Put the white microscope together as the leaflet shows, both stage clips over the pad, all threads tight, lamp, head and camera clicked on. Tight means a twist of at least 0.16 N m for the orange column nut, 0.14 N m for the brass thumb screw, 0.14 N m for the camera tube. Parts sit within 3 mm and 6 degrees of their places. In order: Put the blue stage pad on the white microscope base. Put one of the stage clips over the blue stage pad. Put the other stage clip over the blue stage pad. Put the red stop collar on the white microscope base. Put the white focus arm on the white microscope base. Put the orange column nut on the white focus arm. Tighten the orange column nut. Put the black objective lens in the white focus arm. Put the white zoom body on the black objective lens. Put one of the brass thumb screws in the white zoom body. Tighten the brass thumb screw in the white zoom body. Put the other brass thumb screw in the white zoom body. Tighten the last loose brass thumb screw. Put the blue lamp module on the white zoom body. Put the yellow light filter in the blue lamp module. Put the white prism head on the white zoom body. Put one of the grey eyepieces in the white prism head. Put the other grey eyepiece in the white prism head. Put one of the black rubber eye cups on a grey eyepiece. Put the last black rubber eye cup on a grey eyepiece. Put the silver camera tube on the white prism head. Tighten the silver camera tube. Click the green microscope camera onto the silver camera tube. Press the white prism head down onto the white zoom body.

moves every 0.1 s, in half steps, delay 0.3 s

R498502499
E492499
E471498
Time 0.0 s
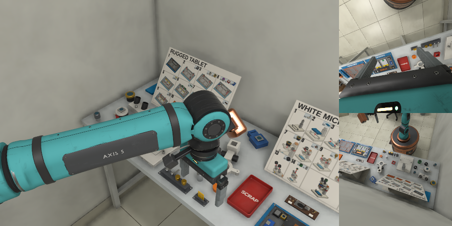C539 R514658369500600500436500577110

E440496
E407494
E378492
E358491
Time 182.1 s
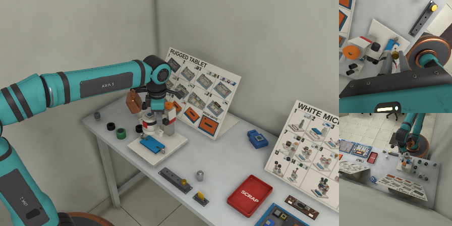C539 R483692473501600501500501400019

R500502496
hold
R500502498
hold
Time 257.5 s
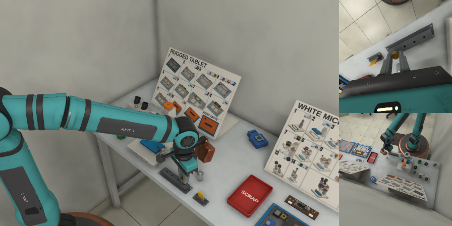C539 R505724430500600500448500586019

R482440510500476500500
R476454515500468500500
R469468520500462500500
R465470523500456500500
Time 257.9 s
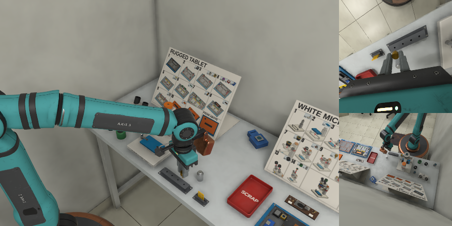C539 R504713431500600500443500582019

R462472526502454501500
R462474527501452501500
R462474526501452501500
R461472525502452499500
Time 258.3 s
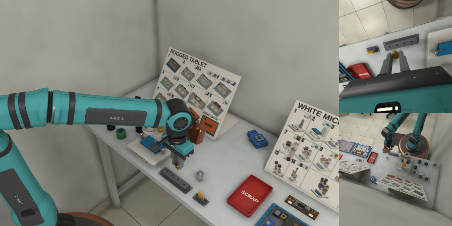C539 R499708434500600500428501569019

R461470524500452500500
R459470525500452500500
R462470527501452502500
R464470529503452501500
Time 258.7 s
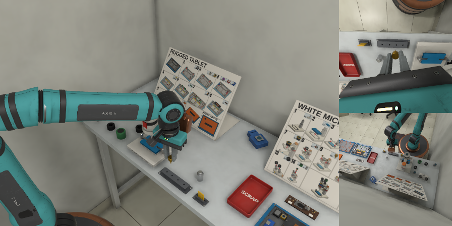C539 R492703440500600500410500543019

R464470526503454501500
R463468525502454500500
R461470523500452500500
R462472524500452500500
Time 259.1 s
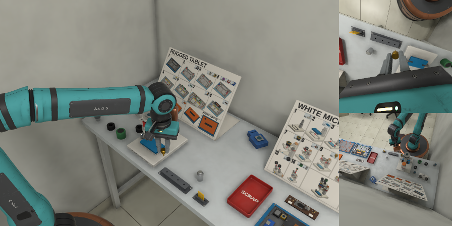C539 R486698445500600500401500517019

R463474525500452500500
R463476529500452500500
R464480532500452502500
R465486534502452502500
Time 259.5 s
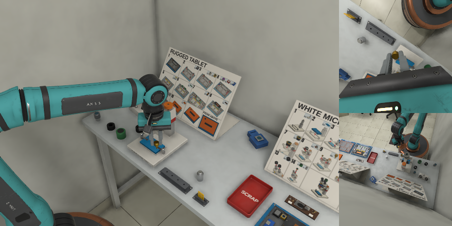C539 R480694449501600500401501489019

R466490537501454502500
R464494539502454501500
R462496541500452500500
R462496542500452500500
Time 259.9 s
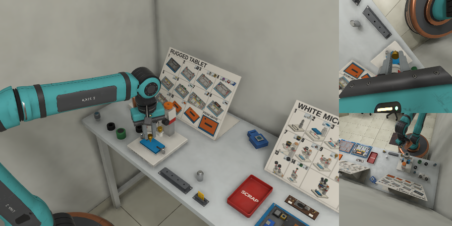C539 R474691454500600500406500465019

R462496543502452501500
R462496542502452501500
R462494542502452501500
R464494543500452500500
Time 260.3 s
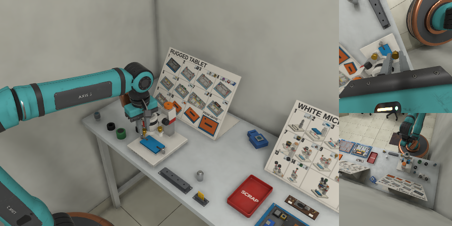C539 R468690462500600500419500441019

R464494543501452501500
R465496545501454502500
R464498543501454502500
R465498543500454500500
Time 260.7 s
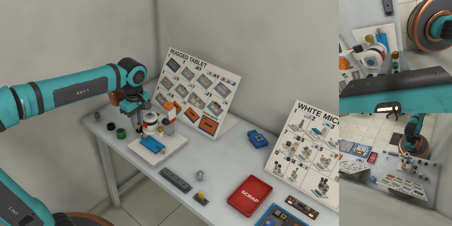C539 R462690469500600500439500421019

R470500541502456499500
R478500539503458501500
R497500542501462502500
R513500542501464502500
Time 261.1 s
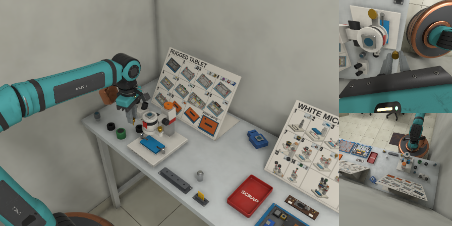C539 R455689478500600500465500406019

R516502533500476500500
hold
hold
hold
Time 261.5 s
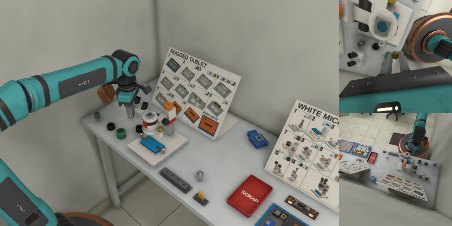C539 R456689484500600500483500401019

hold
R516500516500490500500
R531502532500482500500
R537512540500478500500
R533520533502480500500
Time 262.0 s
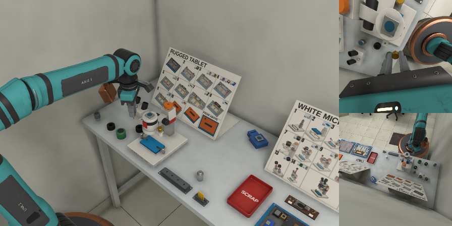C539 R456690486500600500487500401019

R523522519
R512522506
R506516500500498500500
R502510496
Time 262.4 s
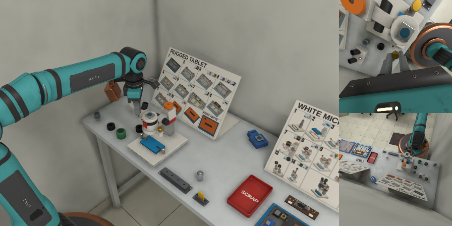C539 R462692492500600500498500400019

hold
hold
hold
hold
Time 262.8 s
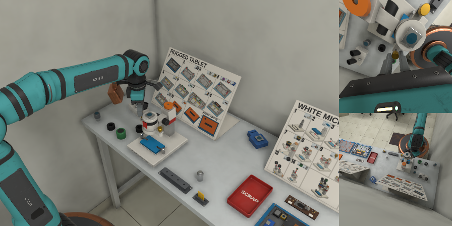C539 R463694492500600500500500400019

R500500498
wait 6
R500500496
R500502496
hold
R498502496
R498502496
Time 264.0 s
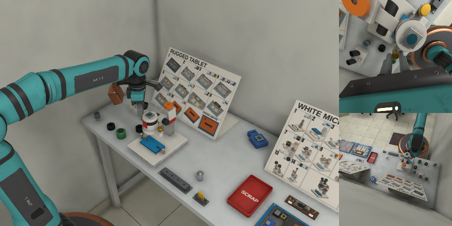C539 R463695492500600500500500400019

hold
R500500496
R500500496
hold
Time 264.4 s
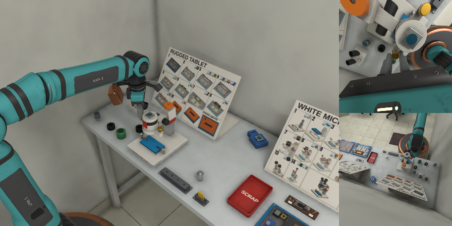C539 R463695492500600500500500400019

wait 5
R500500498
hold
R500502498
R500502498
R500504498
hold
R500502498
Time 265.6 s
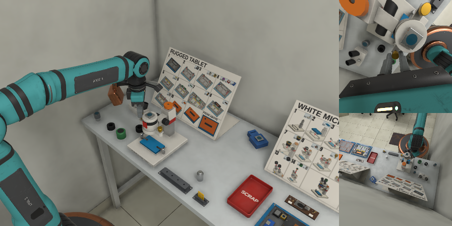C539 R463696492500600500500500400019

hold
hold
R500500496
hold
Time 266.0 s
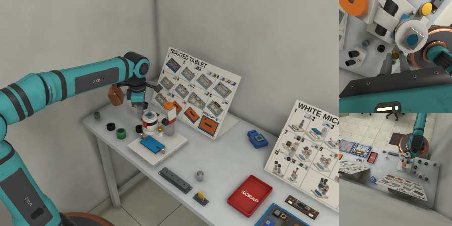C539 R463696492500600500500500400019

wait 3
R500500498
hold
R500502498
R500502498
R500502498
R500504498
hold
R500504498
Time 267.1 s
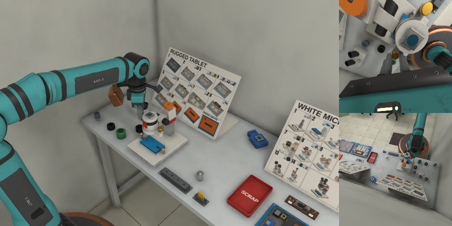C539 R463697492500600500500500400019

R500504496
hold
R502502498
R502502498
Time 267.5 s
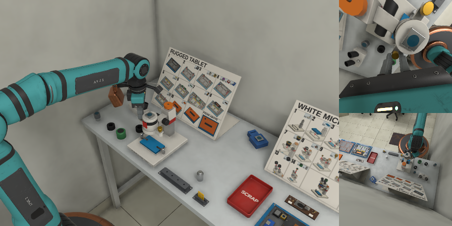C539 R463698492500600500500500400019

hold
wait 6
R502502498500516500500
R502502498500534500500
R502502498500564500500
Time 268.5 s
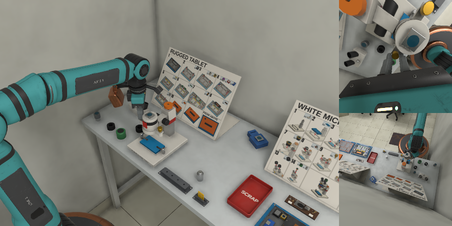C539 R463698492500600500500500400019

R502504498500590500500
R502504500500610498500
R502504499499618498500
R502504499497620495500
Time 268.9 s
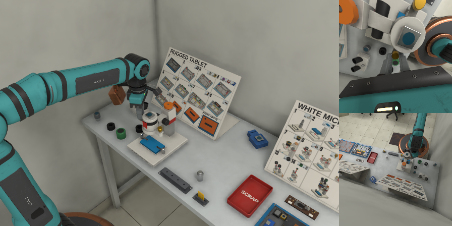C539 R463698492499600500470500404019

R503504498497620492500
R501504499497618489500
R501504498497618486500
R501504498499618488500
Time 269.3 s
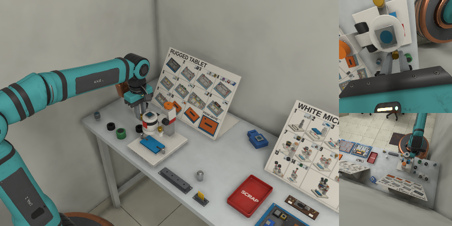C539 R463698492500600499422500437019

R502502499503620490500
R502502498505620492500
R502502498505620492500
R501502498506620490500
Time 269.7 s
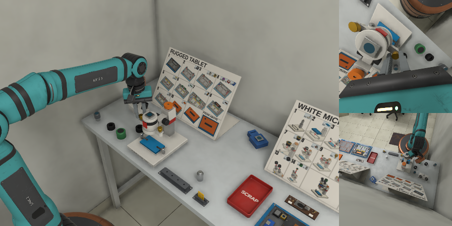C539 R463698492504600495400505508019

R501502497507620490500
R501502497506618491500
R500502497506618492500
R500502497505618494500
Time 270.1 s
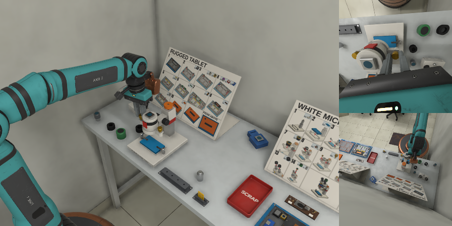C539 R464698492505600495423507563019

R499500497505620494500
R501500496506620493500
R500502496507620493500
R500500498506618494500
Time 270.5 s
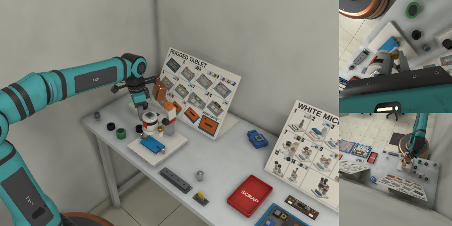C539 R464698492505600495480506598019

R500500498507618494500
R499500498506618493500
R499500498507618493500
R499500499507618493500
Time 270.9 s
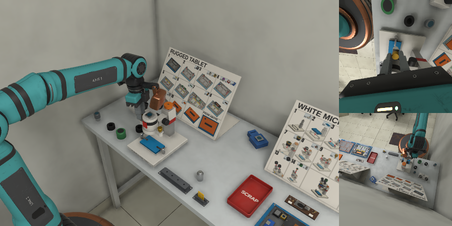C539 R463698492505600495554502584019

R500500497506614495500
R499500497505594496500
R499500497503570497500
R498500498503542496500
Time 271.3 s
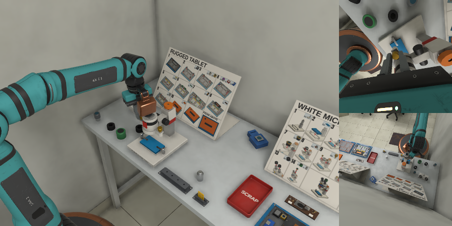C539 R463698492505600495595497532019

R498500498502520498500
hold
hold
hold
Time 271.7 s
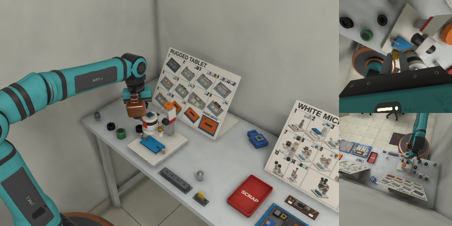C539 R463698492505600494600495501019

R500500498500500500514
R500500498500500500506
R500500498500500500497
hold
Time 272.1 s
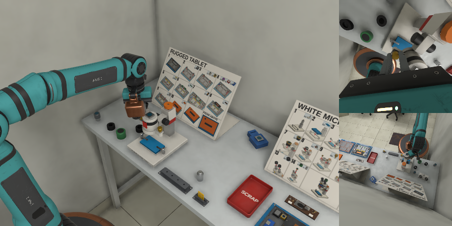C539 R463698492505600495600495499023

R500498496502498500497
hold
hold
R500500498500500500500
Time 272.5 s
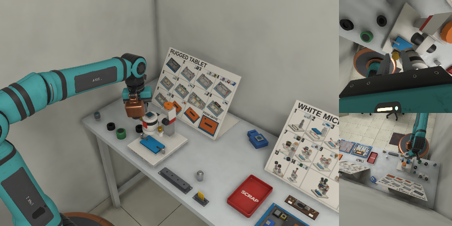C539 R463699492505600494600495499027

hold
hold
R500498498500500500503
hold
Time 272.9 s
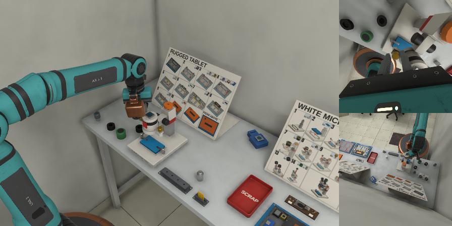C539 R463699492505600495600495500027

R500498498500500500497
hold
hold
R500500496500484500500
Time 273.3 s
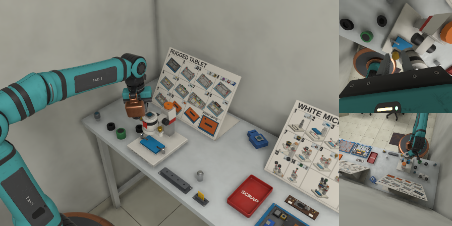C539 R463698492505600495600495500025

R500498496498464502500
R500496496496430504500
R498492498496402506500
R498488498495382507500
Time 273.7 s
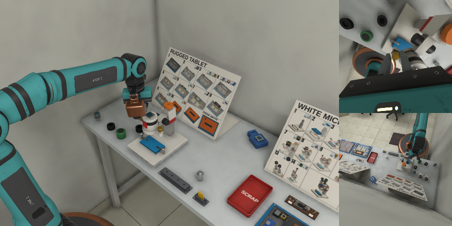C539 R463698492505600495600495507025

R498486499494374506500
R499486497494372506500
R500488497493372505500
R499492496494372505500
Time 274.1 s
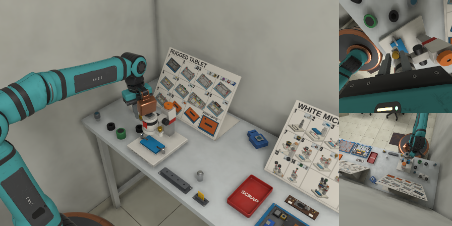C539 R463697492505600495577500563025

R499494498494370506500
R499496498494370506500
R500496498493372507500
R500498496494372508500
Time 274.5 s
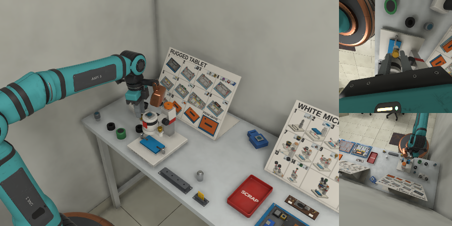C539 R463696492506600494523504597025

R499498496494372507500
R499500497495372507500
R499498497493372507500
R501500499493372507500
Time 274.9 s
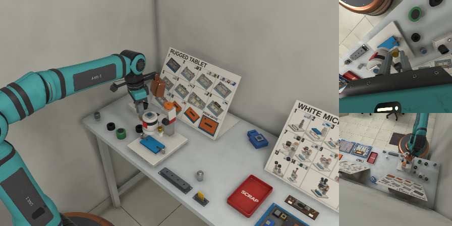C539 R463695492505600494451508587025

R502500499493372507500
R501500497494372507500
R502500498494370508500
R502504496494370506500
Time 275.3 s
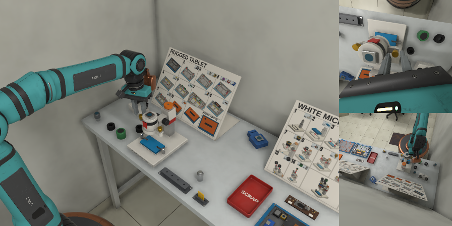C539 R463695492506600494405507531025

R501506496493372507500
R499510496493372508500
R499510497493372508500
R500512497493372508500
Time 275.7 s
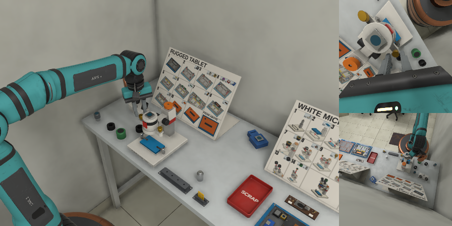C539 R463696492506600495414503450025

R502510496492376506500
R500508496494396506500
R501504497495422504500
R500500498498454502500
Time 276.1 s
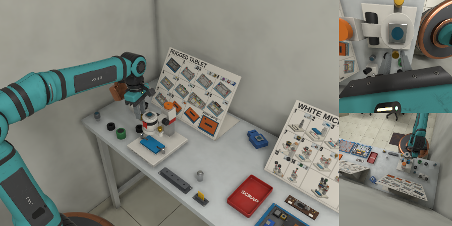C539 R463698492505600495470497405025

hold
hold
hold
hold
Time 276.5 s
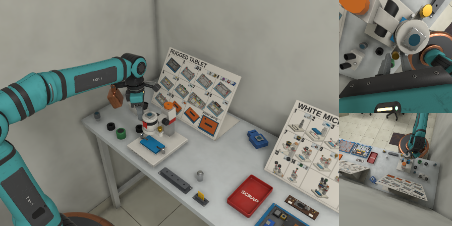C539 R463698492506600495504495400025

R500500496500500500496
hold
R500500496500500500496
R500500498500500500496
R500500498500500500496
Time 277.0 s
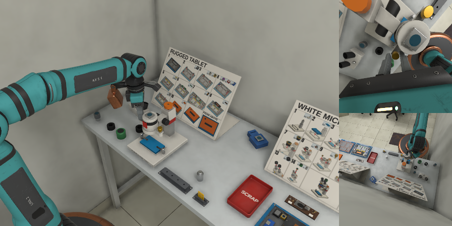C539 R463698492506600495505495400021

hold
R500498498500500500496
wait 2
R500498498502516500500
R500498496502534498505
R500498496504566496500
R500498496504592494500
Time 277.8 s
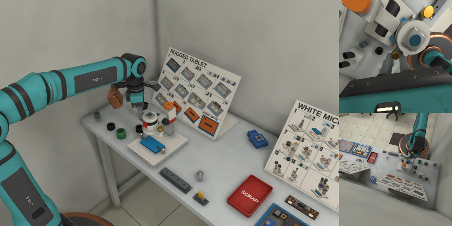C539 R463698492505600495503495400019

R500498498505608493500
R499498498507616494500
R499498498508618494500
R499498498507618493500
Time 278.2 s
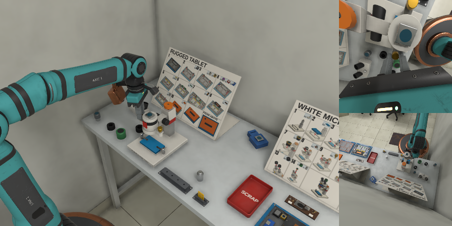C539 R463698492505600495466497406019

R499498499507618493500
R500498497508618493500
R499500497508618493500
R499500498509620492500
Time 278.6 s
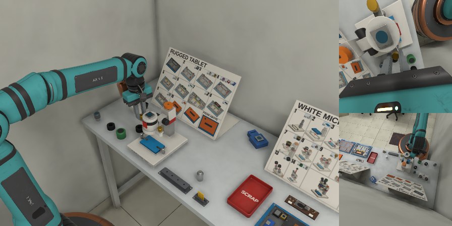C539 R463698492505600494415501448019

R500500498507620491500
R500500498506620492500
R500500498506618492500
R500500496505618491500
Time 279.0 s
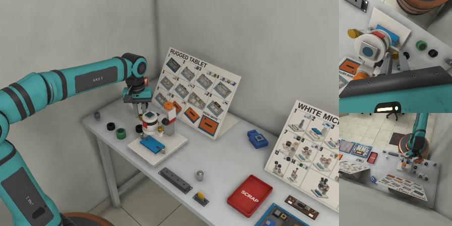C539 R463698492505600495401505514019

R501500497506618491500
R500500497506618492500
R500500497506618492500
R499498497506618494500
